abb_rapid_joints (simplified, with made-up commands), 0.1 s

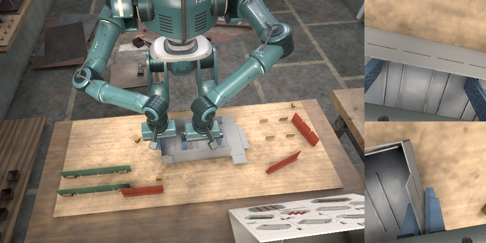R joints 61 27 -66 90 -116 100 -126, 484 -118 47, 1 -1 -100, 4 -100 1, 3. L joints 96 10 -116 76 -78 67 -115, 502 26 47, 2 0 -100, 3 -100 0, 110. Torso joints 366. Base. Camera 979 -67 833, -60 3 -80, 9 100 -2
T_ROB_R: MoveAbsJ [61.4,26.7,-66.0,90.3,-116.3,99.7,-126.5], v10, fine, tool0;
T_ROB_R: g_MoveTo 2.9;
T_ROB_L: MoveAbsJ [95.7,9.9,-115.7,76.2,-78.4,67.3,-115.3], v10, fine, tool0;
T_ROB_L: g_MoveTo 109.9;
Set_torso [365.5];
Set_base [0.0,0.0,0.0];

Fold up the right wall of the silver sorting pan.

T_ROB_R: MoveAbsJ [61.7,26.3,-66.5,89.5,-116.2,99.8,-126.6], v80, fine, tool0;
T_ROB_R: g_MoveTo 6.6;
T_ROB_L: MoveAbsJ [93.7,10.2,-116.4,75.9,-78.9,65.5,-115.8], v150, fine, tool0;
T_ROB_L: g_MoveTo 110.0;
Set_torso [363.1];
Set_base [0.1,-0.1,0.0];
